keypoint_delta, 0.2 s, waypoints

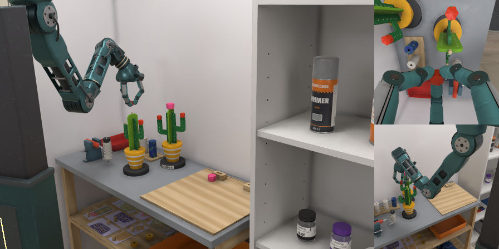R -242 430 1708, 4 100 8, -98 6 -21, 13, tips 0 -13 152, 12 7 152, -15 9 152. Base. Camera 724, -1 30 95, 100 3 0

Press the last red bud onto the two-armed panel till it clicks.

R475532504488501501512499505t499519488i476488484m526484481 B500500500
